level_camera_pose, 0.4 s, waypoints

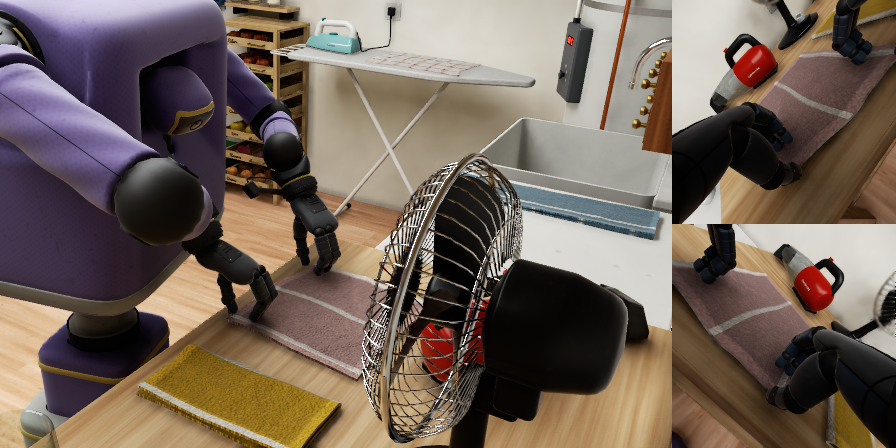R -120 560 897, 4 100 -3, 92 -5 -39, 27, tips 17 19 106, 26 62 106, 7 62 106. L -18 557 1048, 3 100 -4, -69 5 72, 27, tips 17 -19 106, 26 -62 107, 7 -62 107. Camera 580, 2 42 91, 100 -4 0
R470640474504600497592495461027t500500500i500500500m500500500 L496639512503600496431505572027t500500500i500500500m500500500

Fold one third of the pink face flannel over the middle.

R470641474504600497592495461027 L496640512503600496431505572026
